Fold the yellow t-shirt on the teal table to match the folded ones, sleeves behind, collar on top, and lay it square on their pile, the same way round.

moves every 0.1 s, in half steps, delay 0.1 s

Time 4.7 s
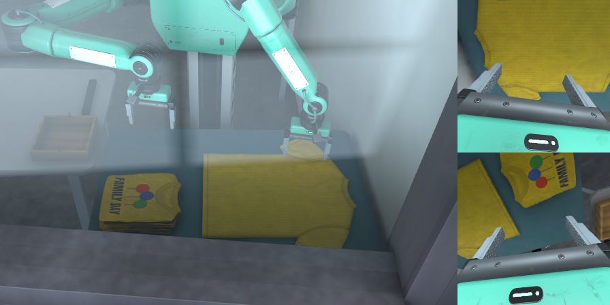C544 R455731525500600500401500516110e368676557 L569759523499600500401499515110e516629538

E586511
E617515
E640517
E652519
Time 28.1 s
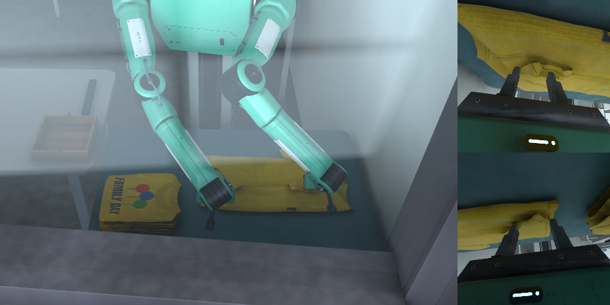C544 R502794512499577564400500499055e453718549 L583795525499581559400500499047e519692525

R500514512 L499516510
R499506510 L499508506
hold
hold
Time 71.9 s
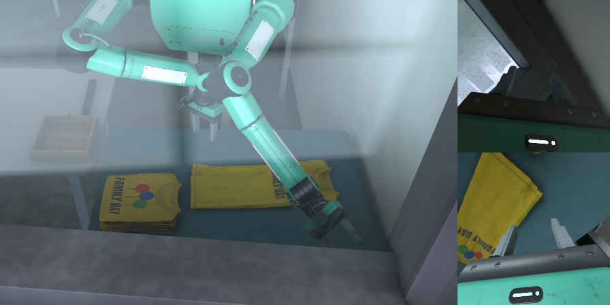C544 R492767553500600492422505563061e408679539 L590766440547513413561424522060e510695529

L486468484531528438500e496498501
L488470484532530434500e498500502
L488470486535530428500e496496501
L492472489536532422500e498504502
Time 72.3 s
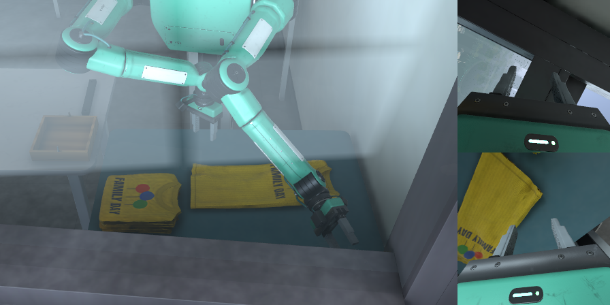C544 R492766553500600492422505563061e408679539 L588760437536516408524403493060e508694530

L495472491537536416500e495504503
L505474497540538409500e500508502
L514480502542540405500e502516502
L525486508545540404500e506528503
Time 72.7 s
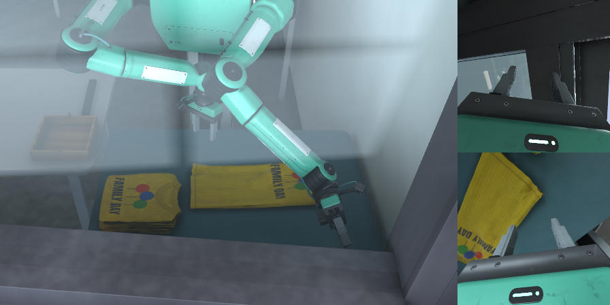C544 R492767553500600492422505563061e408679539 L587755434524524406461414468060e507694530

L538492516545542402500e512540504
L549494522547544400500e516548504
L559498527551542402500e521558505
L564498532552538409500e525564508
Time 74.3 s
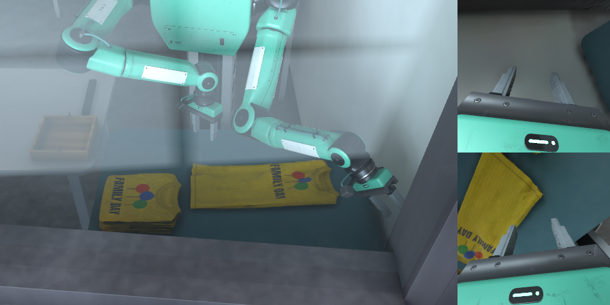C544 R492766553500600492422505563061e408679539 L620742453568559456468577555060e532745547

L448444494509502451500e558542533
L434456494507504451500e557538535
L420470496505504450500e557538537
L409486501505506450500e557536539
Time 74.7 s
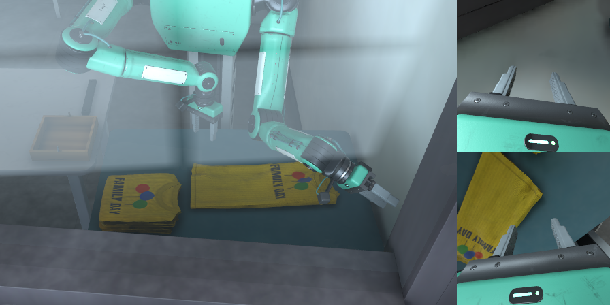C544 R492766553500600492422505563061e408679539 L610731452584535459496579561060e543754554

L400500507503510450500e558534543
L393514514501512452500e558530545
L386526519499516451500e556524543
L379528522499520449500e555518537
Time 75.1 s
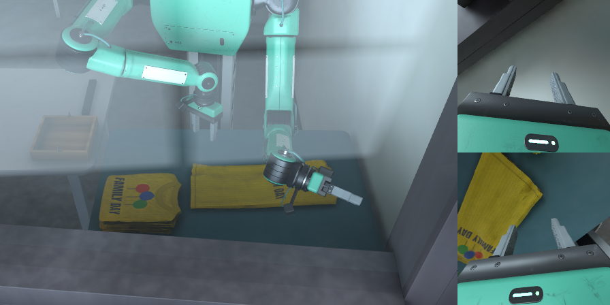C544 R492766553500600492422505563061e408679539 L590731453589505455527574562060e555762563

L378518520500522447500e553508524
L377502514502522446500e550496505
L376480506503522440500e549484485
L377460498504520434500e549470467
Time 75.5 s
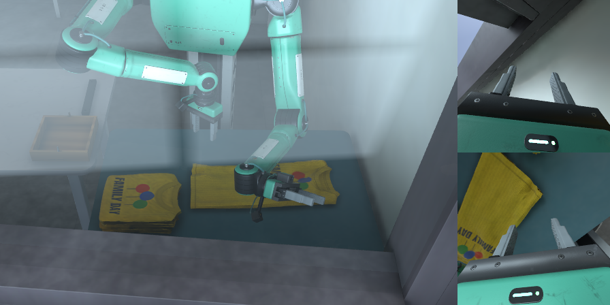C544 R492766553500600492422505563061e408679539 L565735457577474442561557556060e566764569

L384446493503516428500e547460454
L390442492501512423500e546450446
L400448495498506421500e547444444
L411458501495500422500e544440446
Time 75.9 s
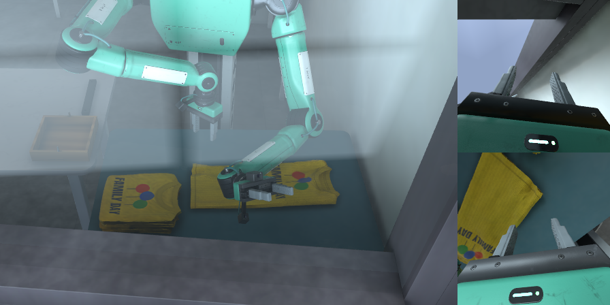C544 R492767553500600492422505563061e408679539 L540727456549443434586517548060e576757562

L422472505493496422500e544440450
L432484508491494424500e543440456
L446496510489492428500e542440462
L460506512486492429500e541440466
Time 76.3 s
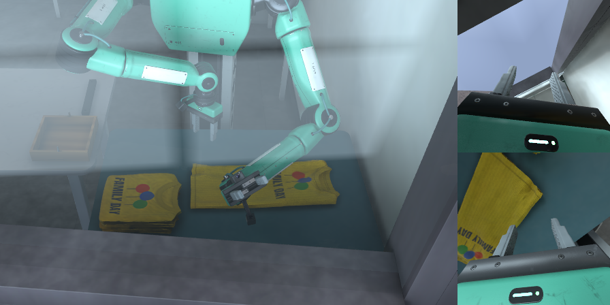C544 R492767553500600492422505563061e408679539 L524722457512423437582472549060e585746553

L472518514484490431500e541440470
L484526514483488435500e538442475
L494532513483488439500e535446481
L506536511483488441500e535448485
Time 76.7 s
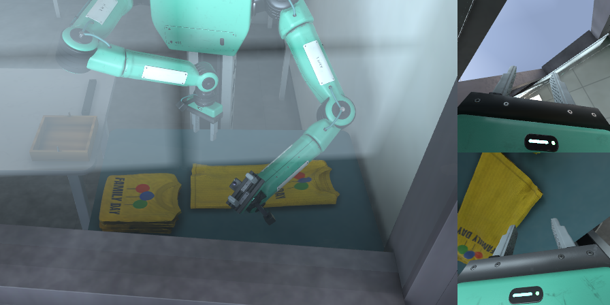C544 R492767553500600492422505563061e408679539 L517726459477420445557443559060e594734547

L515538510482488443500e532450487
L523540511482490447500e532452491
L528542512481490451500e527456492
L535542511483490453500e527460496
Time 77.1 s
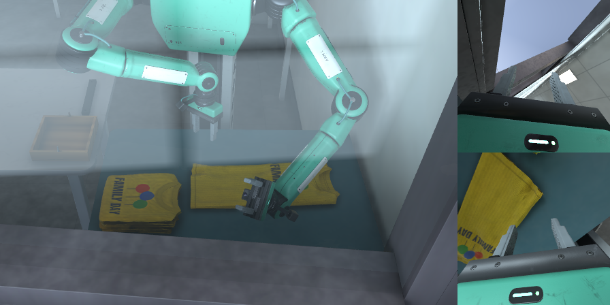C544 R492767553500600492422505563061e408679539 L520735461450428451526434571060e602723545

L539538510484492455500e527462498
L543536510484492459500e524464500
L543534510485492463500e520468499
L543532510487494466500e518470499
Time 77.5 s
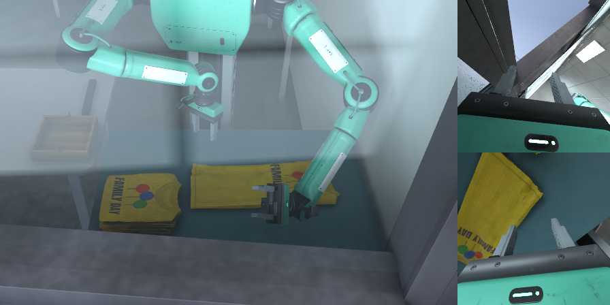C544 R492767553500600492422505563061e408679539 L529744463432442455500439579060e608715545

L543530510489496468500e518474503
L543528510488496472500e516478504
L541524510490496474500e512482502
L537520510491496478500e512484504
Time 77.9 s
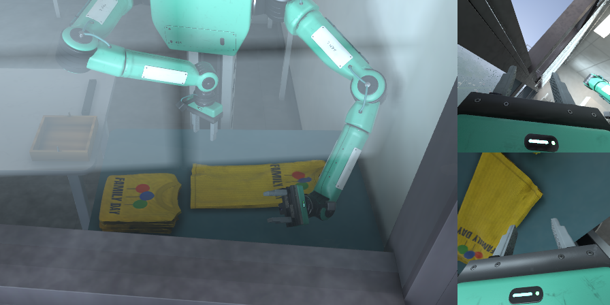C544 R492766553500600492422505563061e408678539 L538751465422454457484448584060e613709545

L531514507491496480500e510486503
L527514508492498483500e506490501
L523512507494498487500e504490501
L521506505496498489500e504492501
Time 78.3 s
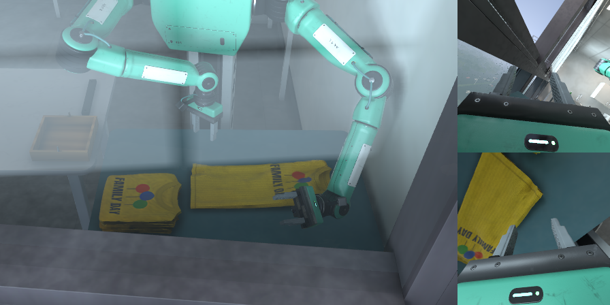C544 R492767553500600492422505563061e408679539 L545755466417464458475457587060e616705547

L517506507497498492500e502496498
L518500505
hold
hold
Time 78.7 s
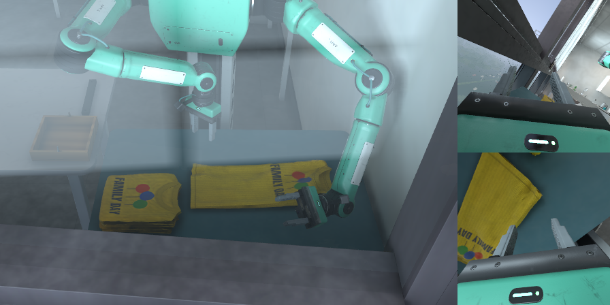C544 R491767553500600492422505563061e408679539 L547757467415468458472460587060e617704547

hold
hold
Le490496488
L514498502e483486481
Le474480472
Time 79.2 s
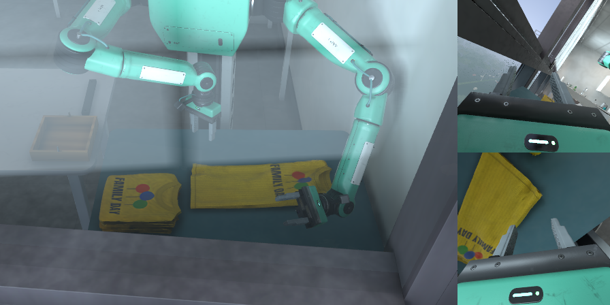C544 R491766553500600492422506563061e408678539 L547757467415468458471460587060e617703547

R504498501 L508502499
hold
L506502503
L506502503
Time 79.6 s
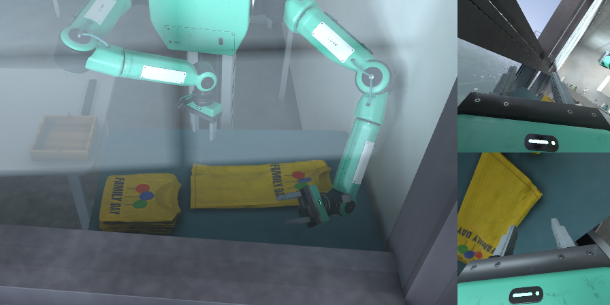C544 R492766553500600492422506562061e408678539 L548756467415468457471460587060e617702546

hold
L504500501
Le488492488
Le483488481
L502496500e483486481
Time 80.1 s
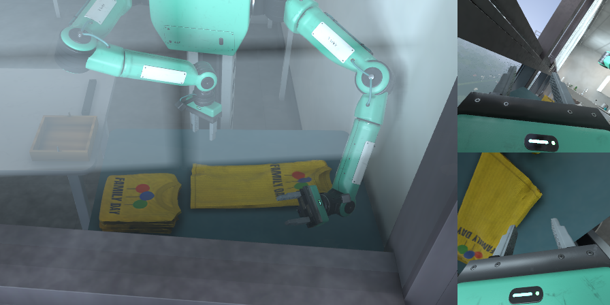C544 R492766553500600492422505563061e408679539 L548757467416468457471460587060e616702545

hold
hold
hold
hold
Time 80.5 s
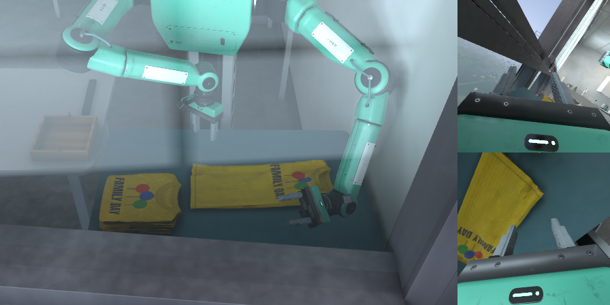C544 R492766553500600492422505563061e408678539 L548757467416468457471460587060e614700543

L494498499506500501495
L486496496512502502500e500500502
L477494493520502501500e505504505
L473496492526502502500e509504507
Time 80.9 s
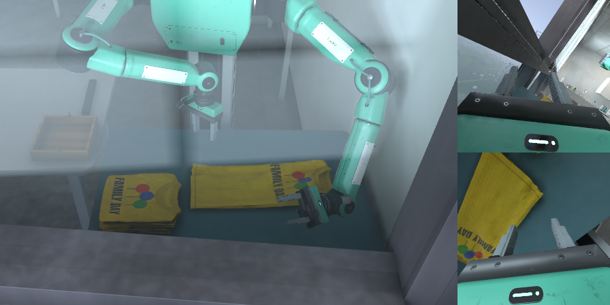C544 R492766553500600492422505563061e408678539 L547757466416469456472456585055e614699543

L469496489530502502500e507502507
L469496489534502505500e505502505
L471496490536502505500e504500503
L475502490536502505500e500498500
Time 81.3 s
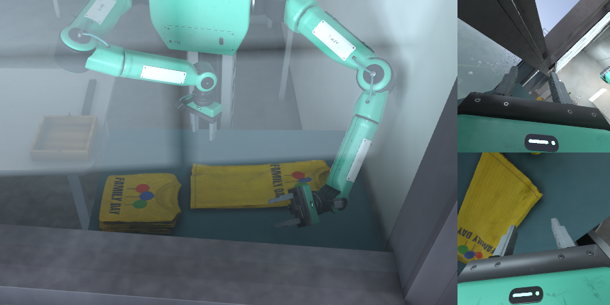C544 R492766553500600492422505563061e408678539 L540756463415476452474439575055e616699545

L481504489536500505500e497492495
L483506491536500505500e493488491
L483506489536498505500e492486489
L483508489536498505500
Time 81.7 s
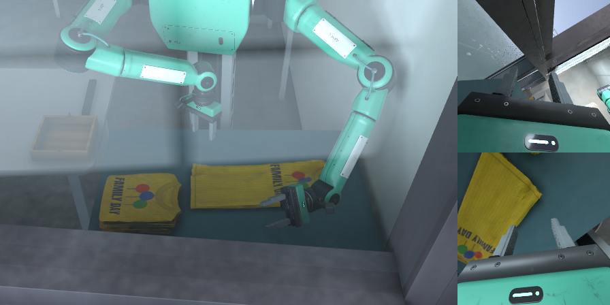C544 R492766553500600492422506563061e408678539 L534757461416486448478421557055e617698545

L509496505486502498500
L517494511472502496500
L515500508
hold
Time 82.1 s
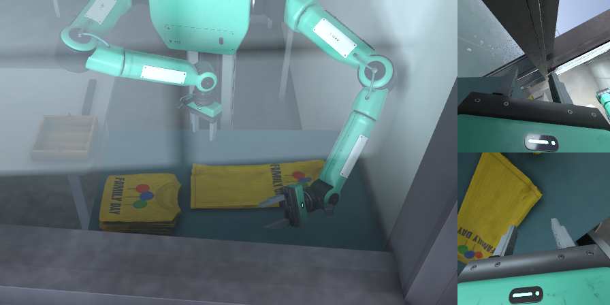C544 R492766553500600492422505563061e408678539 L534757461416487448478421557055e617698545

hold
L498498502
L490498502
L486500502
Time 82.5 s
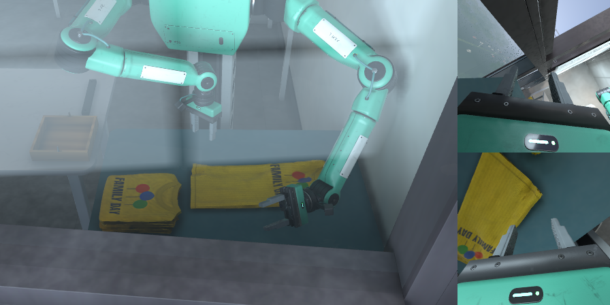C544 R492766553500600492422505563061e408678539 L534757461416486448478421557055e617698545

L488500502
L500498500
B501496500
B502488500
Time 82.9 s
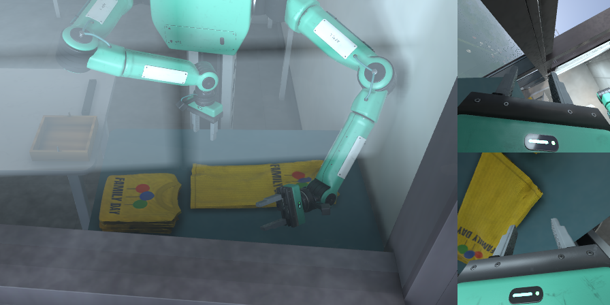C544 R492766553500600492422505562061e408678539 L532757461416486448478421557055e616698544

B503484500
B502488500
L493496503
hold
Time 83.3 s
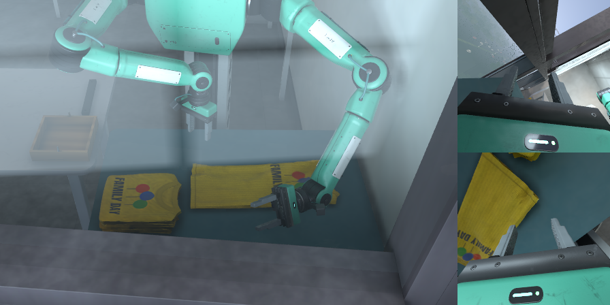C544 R487766553500600492422505562061e403678539 L527757461416486448478421557055e611698544

hold
hold
hold
hold
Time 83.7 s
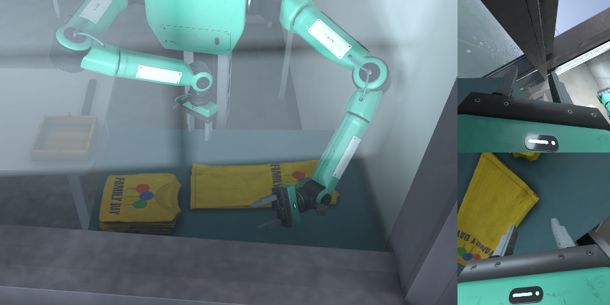C544 R488766553500600492422505562061e403678539 L529757461416486448478421557055e611698545

hold
hold
hold
hold
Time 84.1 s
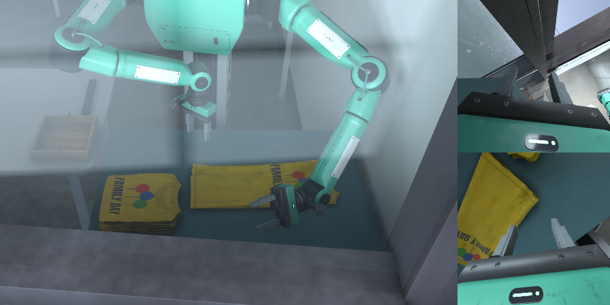C544 R487766553500600492422505562061e403678539 L528757461416486448478421557055e611698545

L494500499508500501500
L488504496520500503500
L484508496530500504500
L482510495536500505500
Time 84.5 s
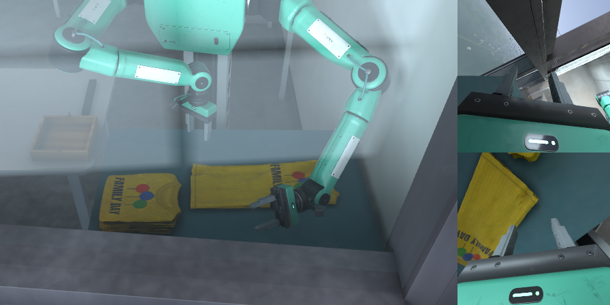C544 R488766553500600492422505562061e403678539 L527758460416489447479417552055e611698544

L482510495538498506500
L485510494538498506500
L484512496539496508500
L484512498539496508500e495498495
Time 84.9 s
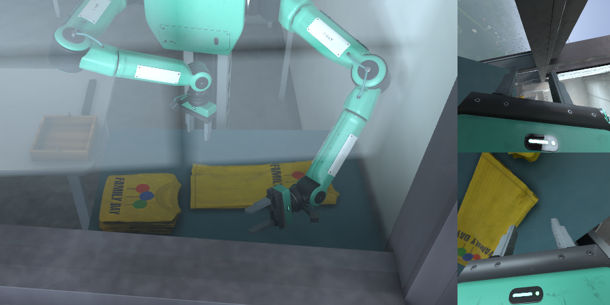C544 R488766553500600492422505562061e403678539 L524761459417499445482406528055e610695543

L486514500540496506500e500500500
L490512500536496505500e493494493
L492506501522496503500
hold
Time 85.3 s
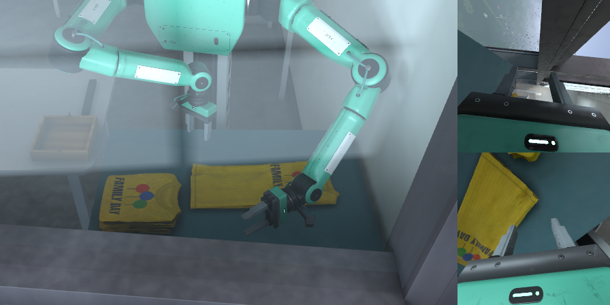C544 R488766553500600492422505562061e403678539 L522764458418511444487401500055e610694542

hold
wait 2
L500496502500500500500
L496498501504500501500
L490504499510498501500
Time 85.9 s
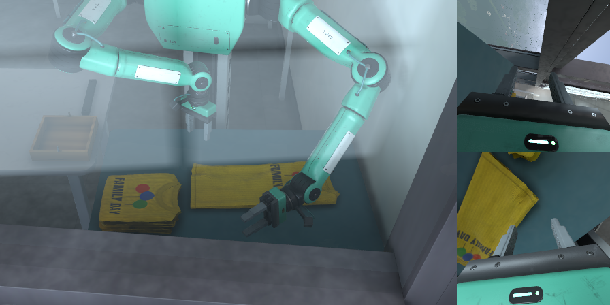C544 R488766553500600492422505562061e403678539 L521764458418512443488401496055e610694542

L483508493518496503500
L479510491524494504500
L477510491526494502500
L477512491526494502500
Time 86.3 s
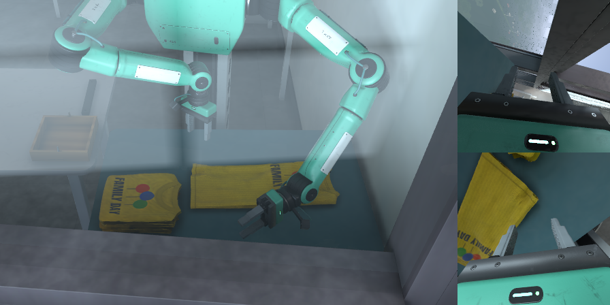C544 R488766553500600492422505562061e403678539 L518766456420517443490402485055e607693540

L477512491528492502500
L477512492528492504500
L477510494526492504500
L479510495526492502500
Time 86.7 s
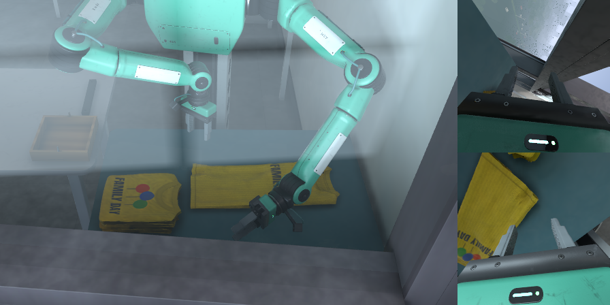C544 R488766553500600492422505562061e403678539 L514769454422527444493406465055e604692537

L479510495526492502500e483500489
L481510495526490502500
L480510497526490502500
L478508497526490502500
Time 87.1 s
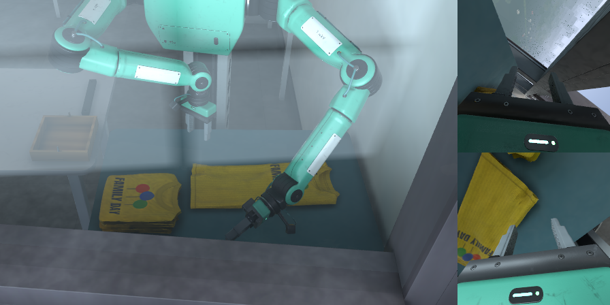C544 R487766553500600492422505562061e403678539 L510772452425536445498415448055e600691535

L480508499524490502500
L484506500520490501500
L490504502512494500500
L495500503506496501500
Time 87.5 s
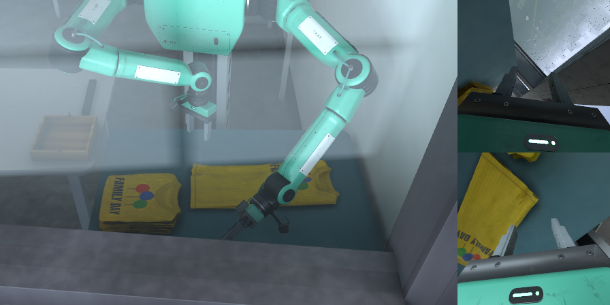C544 R487766553500600492422505562061e403678539 L506774452428544446503425434055e596689532

hold
L499498504500500500500
L498498502
hold
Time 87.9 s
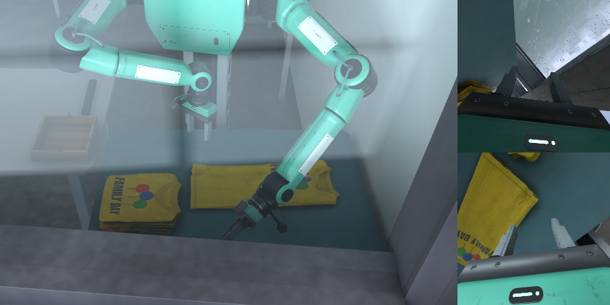C544 R488766553500600492422505562061e403678539 L506774452429545447504427432055e596689532

hold
R505498505500498500500 L497500504508496501500
R513500506500496500500 L497504506516490502500
R517500507498494500500 L497508506522486501500
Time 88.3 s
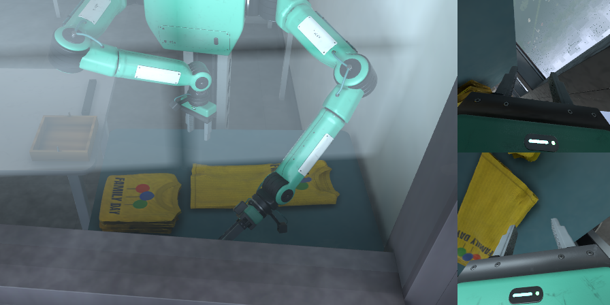C544 R488766553500600492422505562061e404678539 L506774451429546447505428431055e596689532

R519500507498492500497 L501512508526484502500
R521500507498492502500 L499510508528484502500
R521502507500492502500 L499510510530482500500
R523502508500492500500 L499508510528482500500
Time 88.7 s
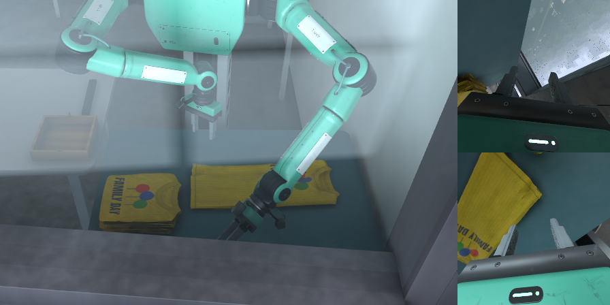C544 R492767554500600491419505558058e409679538 L506777452434554449514442420055e594687531

R525504508498492500500 L502508512528480500500
R527504508498490500500 L500508512526480502500
R527504508498490502500 L500508514526480502500
R527504506500490500500 L500508516526480500500
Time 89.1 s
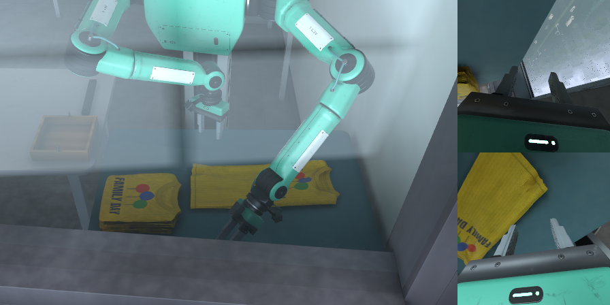C544 R498768555500600490415505553058e415680537 L507779453440564452526459413055e592684529

R527506506500490500500 L499506518526480500500e496500499
R527506506498488500500 L501506520526480500500e507514505
R529506506498488502500 L503506521527478498500e511522508
R532508505498488502500 L503506521525478498500e507526505
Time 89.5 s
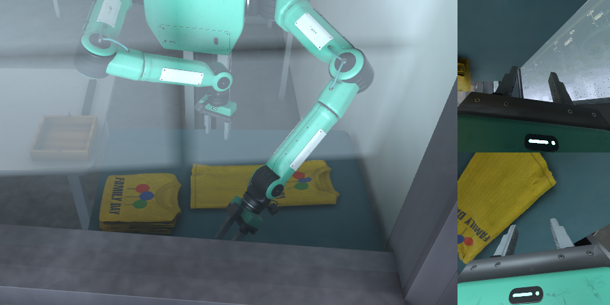C544 R504769556500599490411505546058e421681537 L507781456446572457539477411055e592683529

R532508505498488500500 L503504519525478498500e505520505
R530510502498488500500 L505506519525478498500e498512500
R528508502498488502500 L503502519525478498500
R528510502498488502500 L503502521523476497500
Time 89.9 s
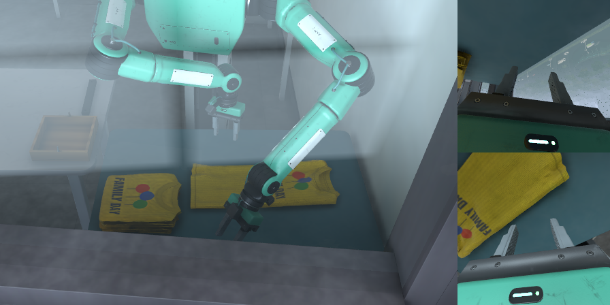C544 R510771556500599489408505538058e428682537 L509783459454581463553492416055e593686530

R528510500500488500500 L505500521523476497500
R529510498500488500500 L507500523523476495500
R527510498500486500500 L505500523523476495500
R527512498498486500500 L505500523521476495500
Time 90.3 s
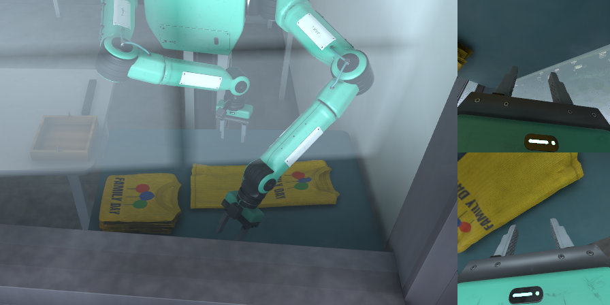C544 R517774556500599488405504530058e435684538 L510784463461587470567504426055e592684529

R527514498498486502500 L507498523521476495500
R527514498500488502500 L509498524521476495500
R527514498500488500500e519532507 L508496526521476493500
R525514498500486500500e509548507 L508496526521476493500
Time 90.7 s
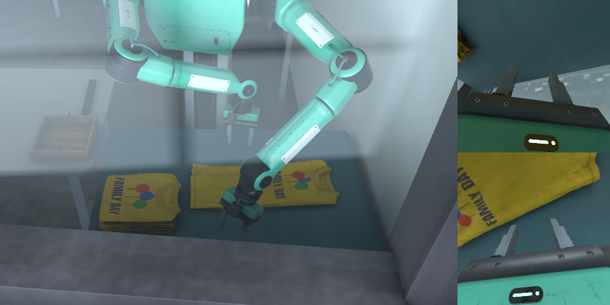C544 R523777555500599488402503520058e441686539 L511784467468592478579512440055e591682528

R523516497500486500500 L506494525520476491500
R523516497500488500500 L508496527520474491500
R523516497498488500500e517530509 L508492527518474491500
R523516497498488502500e511540510 L510492528518476491500
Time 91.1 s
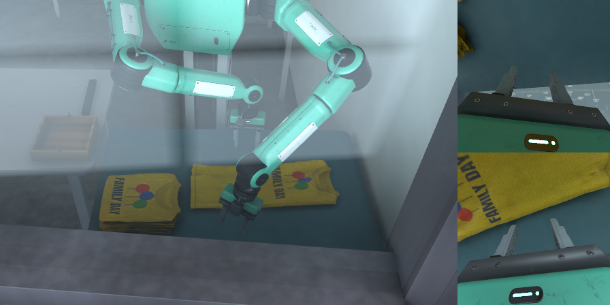C544 R528780554501599488401502511058e443693540 L513783472477596487589515457055e589680527

R520516499500490502500e511538510 L510490528518476491500
R519516497500490500500e511532510 L510490528518474491500
R517516496500490500500e509532509 L510490528518474489500
R516516498500490500500e508534511 L510488528516476488500e482484495
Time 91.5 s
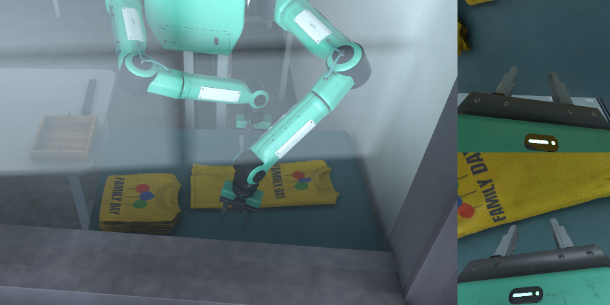C544 R532784553501599488400501503058e446700542 L516782478485599496596514476055e587677527

R516514498498490500500e509528509 L510486528516476486500e485486492
R514512498498492500500e511522510 L510484530516474486500e492498499
R512512500500492500500 L509486532514476486500e502514500
R512512498500492500500 L510486526512478488500
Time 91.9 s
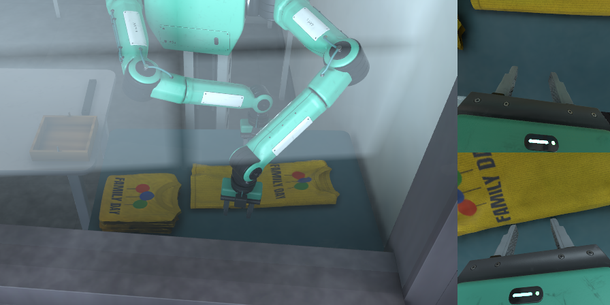C544 R536787552501599488400501496058e448706544 L518780483494600506600506495055e585674526

R510510500e507516507 L507488521510482489500
R504504499500496500500e503516507 L502492512
Re499510504 L499496506502498498500
hold
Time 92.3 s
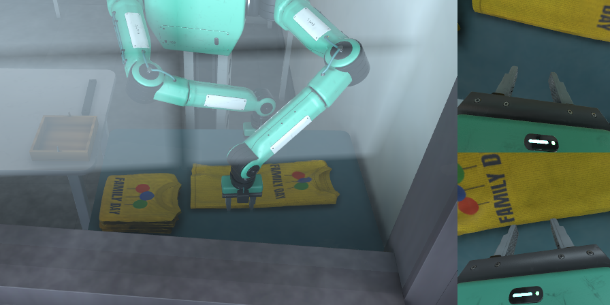C544 R538790551501599488400500492058e450709546 L520777487500599512600499508055e586674526

hold
L506500511
L515502520
L524506528
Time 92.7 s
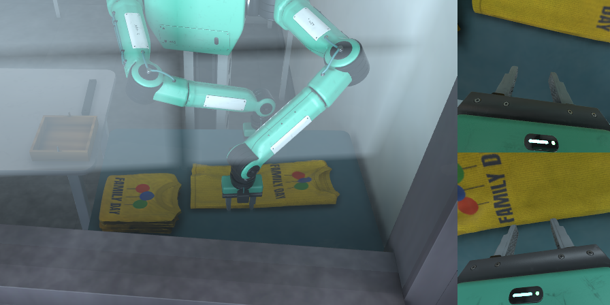C544 R538790551501599488400500492058e449709546 L520778488500599512600499507055e586674526

L528508530
L529510533
L529510535e534512517
L531514539e541528520
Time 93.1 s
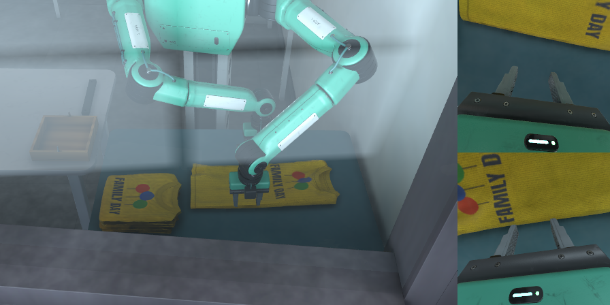C544 R538790551501599488400500492058e449709546 L526780493500599512600499507055e592674529

L531516539
L531518537
L529520537
L527522536
